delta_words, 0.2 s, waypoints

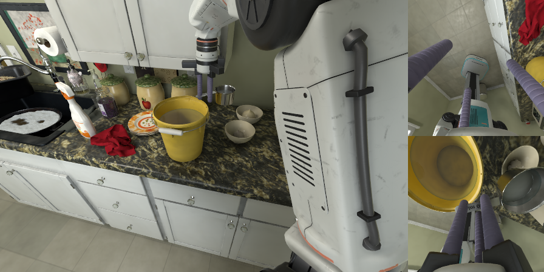R 9 289 573, 0 100 0, 47 0 88, 29. L -546 205 320, 0 100 0, 39 0 92, 116. Camera 571, 0 64 77, 100 0 0

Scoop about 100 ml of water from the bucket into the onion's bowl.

R right 46 near 1 ccw 7 tipright 1 close 29 L right 0
